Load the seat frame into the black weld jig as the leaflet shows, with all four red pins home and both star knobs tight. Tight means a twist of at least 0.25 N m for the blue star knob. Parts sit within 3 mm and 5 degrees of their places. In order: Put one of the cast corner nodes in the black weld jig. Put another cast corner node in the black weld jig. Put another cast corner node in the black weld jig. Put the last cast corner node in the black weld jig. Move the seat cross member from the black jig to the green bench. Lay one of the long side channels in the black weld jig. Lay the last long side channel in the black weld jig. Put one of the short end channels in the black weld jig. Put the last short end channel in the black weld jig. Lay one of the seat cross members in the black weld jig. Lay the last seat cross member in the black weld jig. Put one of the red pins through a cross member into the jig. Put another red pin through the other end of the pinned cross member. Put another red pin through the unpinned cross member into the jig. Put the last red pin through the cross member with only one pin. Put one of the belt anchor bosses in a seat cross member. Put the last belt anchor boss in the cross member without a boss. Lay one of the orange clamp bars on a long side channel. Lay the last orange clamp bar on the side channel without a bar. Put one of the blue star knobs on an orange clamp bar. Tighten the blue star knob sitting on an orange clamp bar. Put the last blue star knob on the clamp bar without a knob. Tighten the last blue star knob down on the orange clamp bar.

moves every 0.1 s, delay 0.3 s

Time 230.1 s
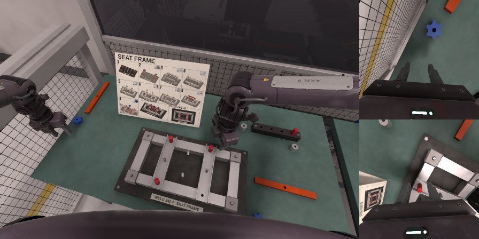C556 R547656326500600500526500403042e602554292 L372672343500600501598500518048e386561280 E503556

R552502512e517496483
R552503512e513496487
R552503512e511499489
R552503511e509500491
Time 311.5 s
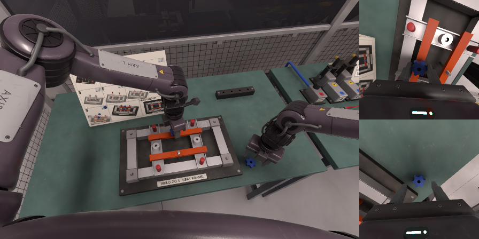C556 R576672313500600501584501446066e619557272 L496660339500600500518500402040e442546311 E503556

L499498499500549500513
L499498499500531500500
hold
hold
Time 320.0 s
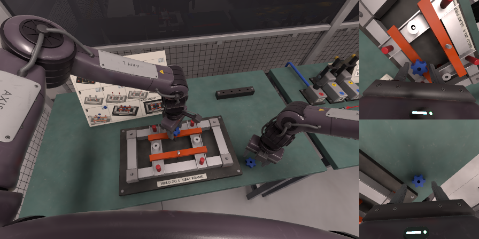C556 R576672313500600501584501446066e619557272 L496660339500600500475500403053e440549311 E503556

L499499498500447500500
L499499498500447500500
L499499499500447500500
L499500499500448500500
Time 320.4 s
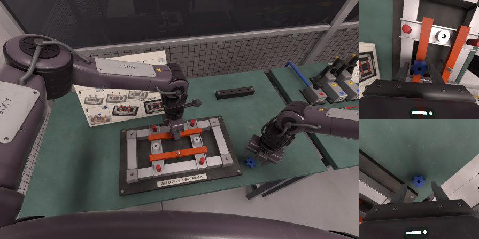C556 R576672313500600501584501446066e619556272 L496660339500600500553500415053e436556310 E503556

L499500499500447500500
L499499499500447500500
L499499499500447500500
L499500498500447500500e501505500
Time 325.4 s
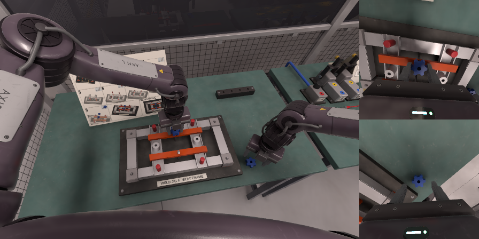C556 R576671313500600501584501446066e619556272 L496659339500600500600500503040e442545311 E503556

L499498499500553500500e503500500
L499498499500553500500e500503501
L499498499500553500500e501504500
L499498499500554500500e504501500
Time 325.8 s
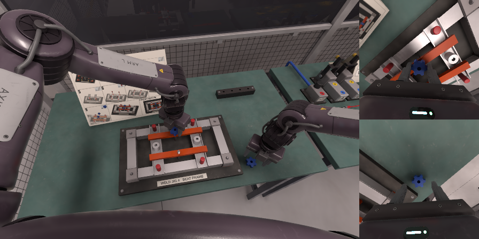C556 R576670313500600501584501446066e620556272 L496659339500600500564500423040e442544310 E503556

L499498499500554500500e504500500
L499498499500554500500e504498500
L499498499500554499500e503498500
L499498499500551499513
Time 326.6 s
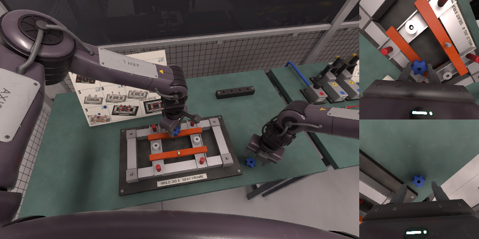C556 R576671313500600501584501446066e619556272 L496660339500600500438500422040e442545311 E503556

hold
L498500498500486500500
L498500498500473500500
L498500499500468500500
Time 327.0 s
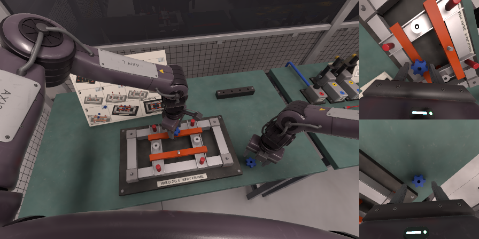C556 R576671313500600501584501446066e619556272 L496660339500600500455500411053e442546311 E503556

L499499499500470500460
L499499498500482500460
L499499499501494500460
hold
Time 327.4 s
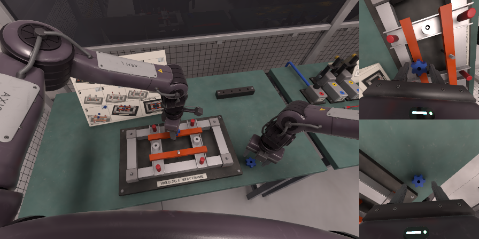C556 R576671313500600501584501446066e619556272 L496660339500600500492500400053e439550311 E503556

L499499499500500500460
hold
hold
hold
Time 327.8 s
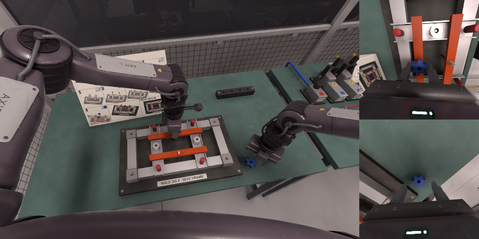C556 R576671313500600501584501446066e619556272 L496660339500600500503500400040e439550311 E503556

L499499499500508500500
L499499499500515500500e507494500
L499499499500518500500
L499499499500519500500
L499499499500521500500
L499499499500520500500
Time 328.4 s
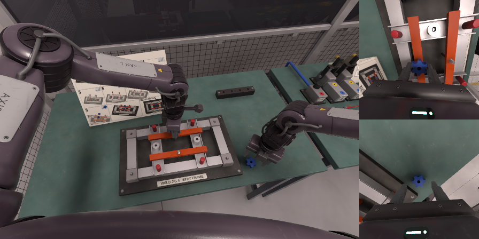C556 R576670313500600501584501446066e620556272 L496659339500600500490500400040e440547311 E503556

L498499499500514500500
hold
hold
R498505499 L499499499500504500513
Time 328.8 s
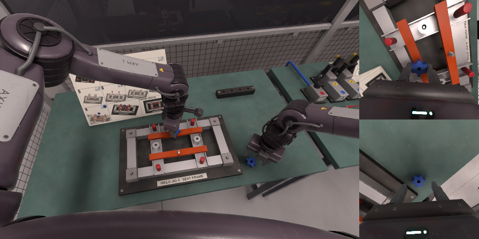C556 R576670313500600501584501446066e620556272 L496659339500600500467500406040e442546311 E503556

R498511499
R498517499
R499520499
R499517499
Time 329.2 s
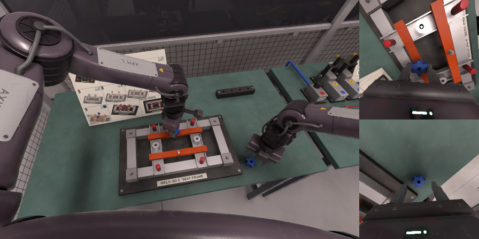C556 R576672314500600501584501446066e619557273 L496659339500600500466500406040e442545311 E503556

R499512499500500500460
R499506498500500500460
R499500498500500500460
hold
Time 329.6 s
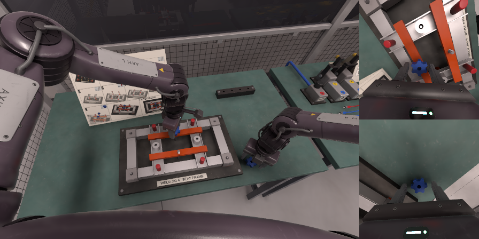C556 R576680313500600500584500446066e617561275 L496658339500600500463500407053e442545311 E503556

R499499499500500499460
R499499500500500499460
R499498500500500500490 L499498499
R499490499500500500490 L499491499
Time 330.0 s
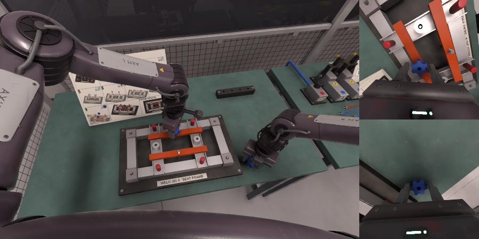C556 R576681313500600500584500446041e617561275 L496658339500600500463500407053e442545311 E503556

R498481499500499500490 L498483499
R494475499500494500500e501488500 L496481498
R489474499500489500500e499487503 L492482499
R484475500500485500500e497488506 L482489500
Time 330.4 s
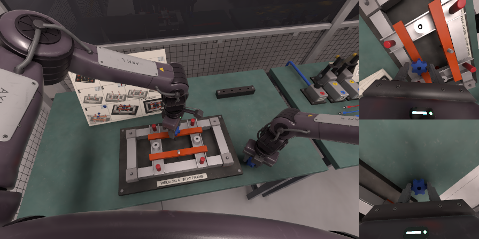C556 R576677313500600500584500446040e618559274 L496655339500600500463500407053e441543310 E503556

R480478500500480500500e493490510 L472496502
R476480501500475500500 L461500504
R472481501500472500500 L454501504e467502494
R469483500500469500500 L451503504e460507491
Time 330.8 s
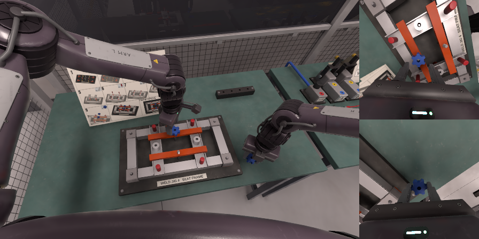C556 R571668314500600500593500463040e617554276 L491650340500600500463500407053e434539310 E503556

R468484500500467500500 L449504504e463504489
R468486500500467500500 L449505504e466506488
R469488500500467500500 L449505504500500500500e468509487
R468490501500466500500 L449506504
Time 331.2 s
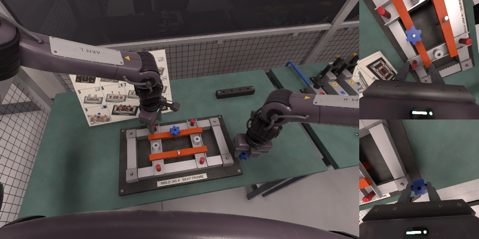C556 R559660314500600500600500507040e611550283 L471651342500600500463500407053e418540305 E503556

R468491501500466500500 L451506504
R468492501500467500500 L457505504
R469492500500467500500e471491518 L463505503
R469493500500466500500e469491517 L473503502
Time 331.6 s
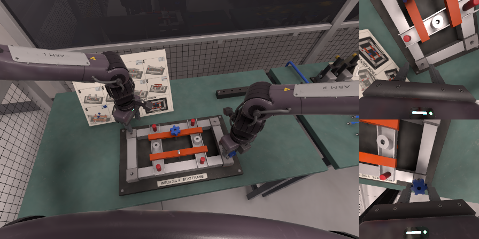C556 R543655315500600500580500561040e602547291 L447654345500600500463500407053e405542299 E503556

R469494501500466500500e470493515 L483501500
R469495501500467501500e470494513 L492500499
R469496500500467501500
R470497500500466500500
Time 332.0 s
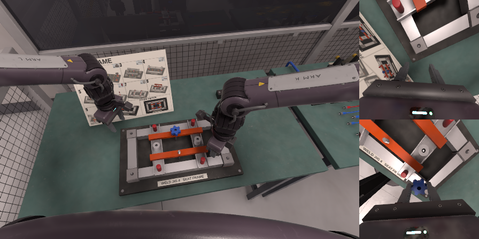C556 R531652316501600500545500589040e589543298 L435656346500600500463500407053e400543295 E503556

R470497501500466500500 L501499499
R469498500500467501500
R470500500500467501500
R473502500500470500500
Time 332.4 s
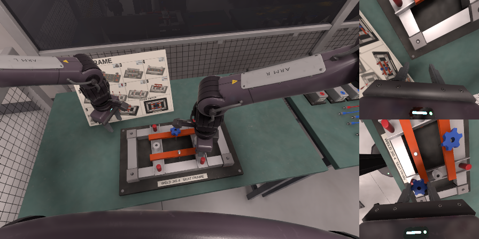C556 R517651316501600500495500600040e575540303 L434657346500600500463500407053e400543295 E503556

R478503500501475500500
R484505500501481501500
R490506500500488501500
R496504499500494500500
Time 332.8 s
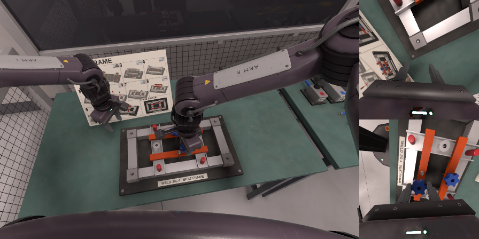C556 R504652317500600500450501586040e563539305 L434657346500600500463500407053e400543295 E503556

hold
hold
hold
hold
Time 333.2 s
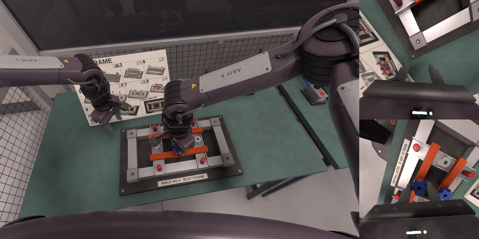C556 R500654317500600500436500577040e559540305 L434657346500600500463500407053e400543295 E503556

hold
L502499498
hold
hold
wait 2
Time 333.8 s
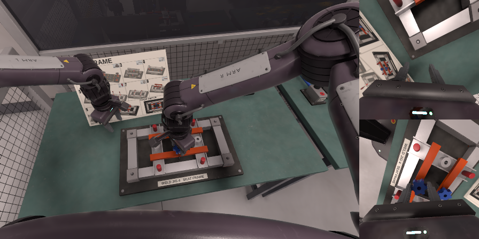C556 R500654317500600500437500577040e559540305 L434657346500600500463500407053e400543295 E503556

R502501499
R502502499
R502503499
R502504499
R501504498
R501504499
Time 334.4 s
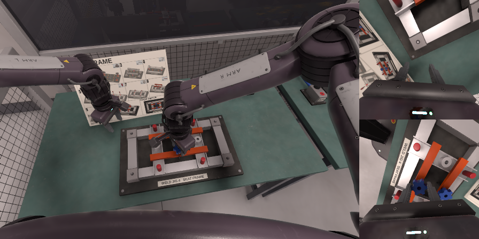C556 R501655317500600500437500577040e559541305 L434657346500600500463500407053e400543295 E503556

R501504499
R501504498
R501504498
R501503499
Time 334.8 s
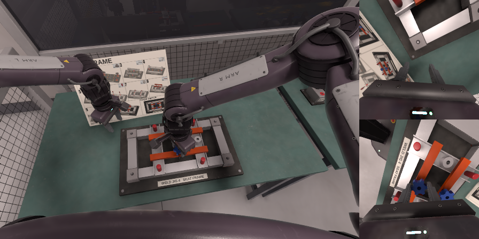C556 R501657317500600500437500577040e559542305 L434657346500600500463500407053e400543295 E503556

R501502499
R501502499499500500500
hold
hold
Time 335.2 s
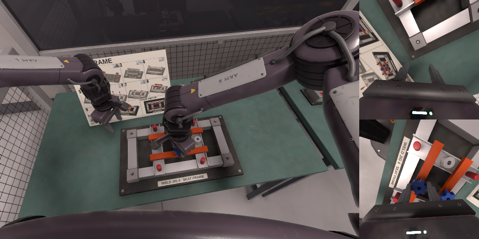C556 R501658317500600500437500577040e559543306 L434657346500600500463500407053e400543295 E503556

R501502499500521500500
R501502499500543500500
R501502499500551500500
R501502499500552500500
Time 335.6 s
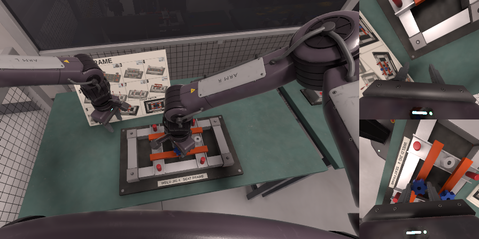C556 R501658317500600500446500584040e560544306 L434657346500600500463500407053e400543296 E503556

R501502499500552500500e506516500
R501502499500552500500 L501499499
R501502499500552500500
R501502499500552500500
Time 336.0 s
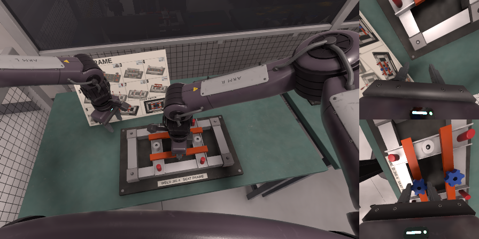C556 R501659317500600500530500595040e563552306 L434657346500600500463500407053e400543295 E503556

R501502499500551500500
R501502500500552500500
R501501500500552500500
R501501500500552500500
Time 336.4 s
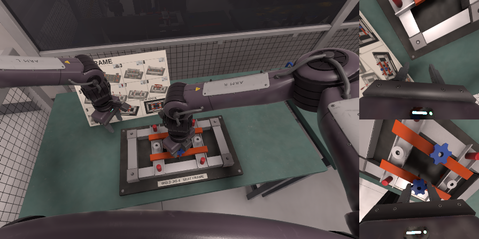C556 R501659317500600500588500547040e566559305 L434657346500600500463500407053e400543296 E503556

R501501500500552500500e499504500
R501501500500552500500e497500501
R501501500500552500500e497498501
R501501500500552500500
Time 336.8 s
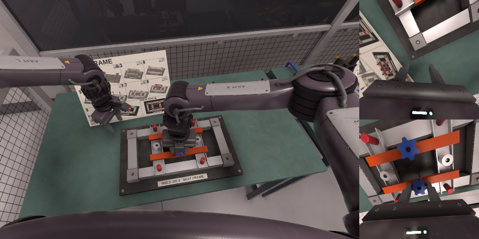C556 R501658317500600500596500472040e568563304 L434657346500600500463500407053e400543296 E503556

R501501500500552500500e499501500
R501501500500552500500e499501500
R501501499500552500500e498501500
R502501499500552500500e499501500
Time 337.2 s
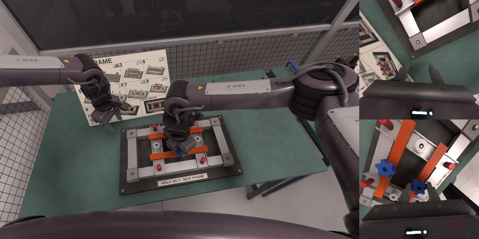C556 R501658317500600500557500418040e568563304 L434656346500600500463500407053e400543295 E503556

R502501499500552500500e499501500
R502501499500552500500e499501500
R501501499499552500500e499501500
R501501499499552500500e499501500
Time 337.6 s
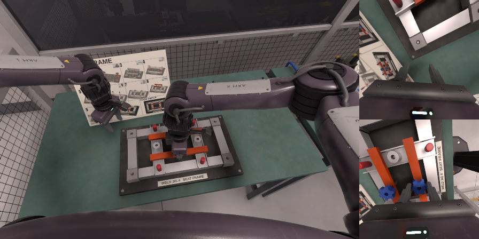C556 R501658317500600500473500404040e568563304 L434657346500600500463500407053e400543295 E503556

R501501499499551500500
R501501499499548500513
R501501499499531500500
hold
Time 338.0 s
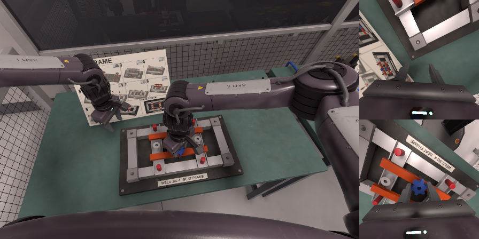C556 R501658317500600500419500442040e568564304 L434656346500600500463500407053e400543295 E503556

hold
hold
hold
R501499498500497500500
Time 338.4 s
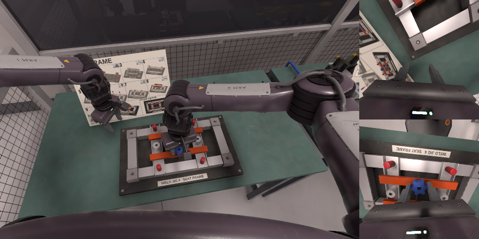C556 R501659317500600500406500465053e569566303 L434657346500600500463500407053e400543295 E503556

R502499498500478500500e497491502
R501499499500458500500
R501499499500449501500
R501499499500447501500
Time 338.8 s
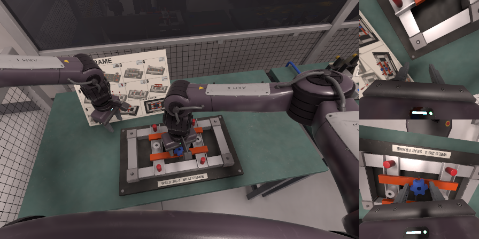C556 R501659317500600499412500453053e568565304 L434657346500600500463500407053e400543295 E503556

R501499499501447500500e493482503
R501499499501447500500
R501499499500447500500
R501499498500447500500
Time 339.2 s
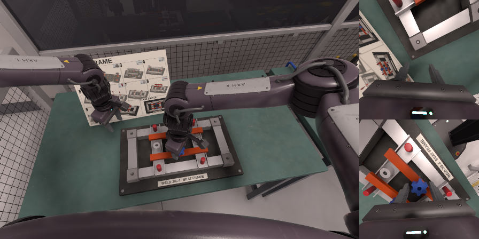C556 R501659317500600500472500404053e567558305 L434657346500600500463500407053e400543295 E503556

R501499498500447501500e493484502
R501499499500448501500
R501500499500447500500
R501500499500447500500e489483500
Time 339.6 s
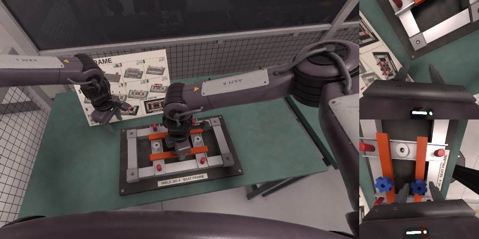C556 R501659317500600500558500419053e564552306 L434657346500600500463500407053e400543295 E503556

R501499499500447501500
R501499499500447501500
R501499499500447500500e486484498
R501499499501448500500
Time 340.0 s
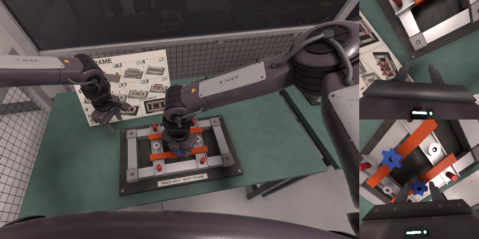C556 R501659317500600499597500476053e560544305 L434657346500600500463500407053e400543295 E503556

R501499499500448501500
R501499499500447501500e495495499
R501499499500447500500e499500500
R502500499500447500500e501504501
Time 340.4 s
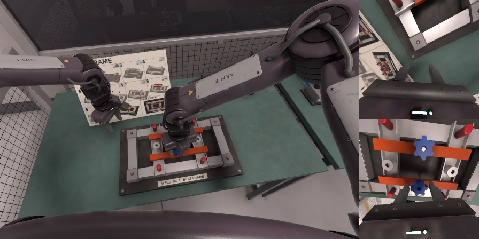C556 R501659317500600500585500553053e554537304 L434657346500600500463500407053e400543295 E503556

R501500499500447501500e502504501
R501499499500448501500e499500500
R501499498500448500500e497500500
R501499498500447500500e498501500
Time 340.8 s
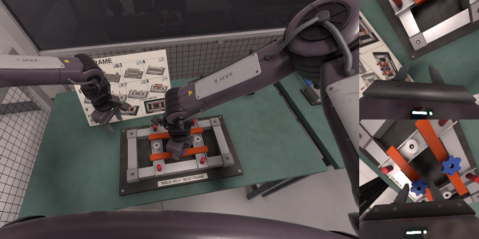C556 R501659317500600500520500598053e554538304 L434657346500600500463500407053e400543295 E503556

R501500499500447501500e499501500
R501499499500451501500e499501500
R501499499500469500500
hold
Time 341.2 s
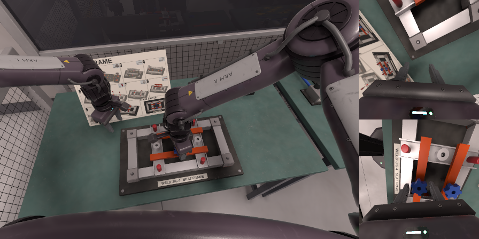C556 R501659317500600499444500583053e554537304 L434657346500600500463500407053e400543295 E503556

hold
R501499499501500500460
R501499499501500500460
R501499499500500500460
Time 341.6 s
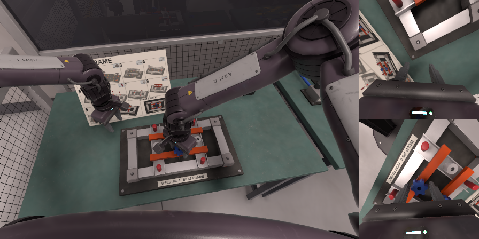C556 R501659317500600499423501564053e553536304 L434657346500600500463500407053e400543295 E503556

hold
hold
R501500499500500500460
hold
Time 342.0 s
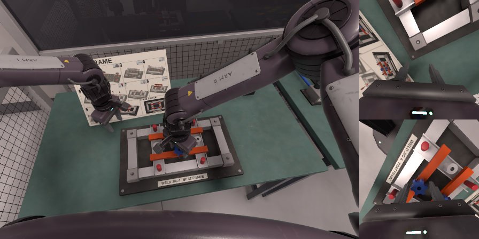C556 R501658317500600500423501564041e553536304 L434657346500600500463500407053e400543295 E503556

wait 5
R501500499500522500500
R501500499500544500500
R501500499500552500500
R500500499500552500500
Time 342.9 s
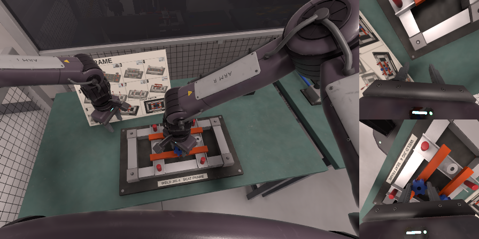C556 R501658317500600500432500573040e554537305 L434657346500600500463500407053e400543295 E503556

R500500499500553500500
R500500499500552500500
R500500499500552500500
R500500499500552500500
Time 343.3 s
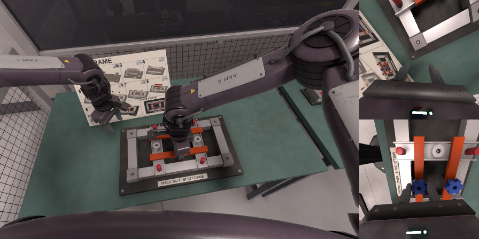C556 R501658317500600500494500600040e560545306 L434657346500600500463500407053e400543295 E503556

R500500500500552500500
R501499500500553500500
R501499500500552500500
R501499500500552499500
